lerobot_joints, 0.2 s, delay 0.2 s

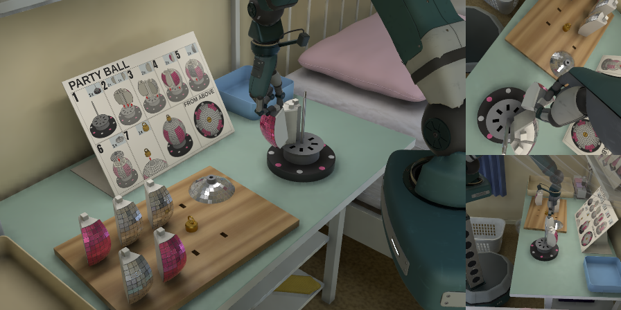R joints 57 40 93 47 -98, 312 -456 202, -45 -40 -80, 60 53 -60, 0, tips 17 49 120, 17 70 108, 6 44 75. Torso joints 691. Base. Camera 351 735 833, 5 -84 -55, -100 -5 -1
{"j1.pos": 57.1, "j2.pos": 39.6, "j3.pos": 93.3, "j4.pos": 47.1, "j5.pos": -98.4, "grip.pos": 0, "thumb_x.pos": 17.5, "thumb_y.pos": 48.6, "thumb_z.pos": 119.9, "index_x.pos": 16.8, "index_y.pos": 70.5, "index_z.pos": 107.9, "middle_x.pos": 6.1, "middle_y.pos": 43.6, "middle_z.pos": 74.8, "t1.pos": 690.6, "forward.pos": 0.0, "left.pos": 0.0, "turn_left.pos": 0.0}

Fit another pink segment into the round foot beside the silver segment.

{"j1.pos": 59.2, "j2.pos": 41.2, "j3.pos": 91.7, "j4.pos": 48.2, "j5.pos": -101.4, "grip.pos": 0, "thumb_x.pos": 18.1, "thumb_y.pos": 51.9, "thumb_z.pos": 118.4, "index_x.pos": 16.7, "index_y.pos": 68.8, "index_z.pos": 107.4, "middle_x.pos": 6.1, "middle_y.pos": 43.6, "middle_z.pos": 74.9, "t1.pos": 690.6, "forward.pos": 0.0, "left.pos": 0.0, "turn_left.pos": 0.0}
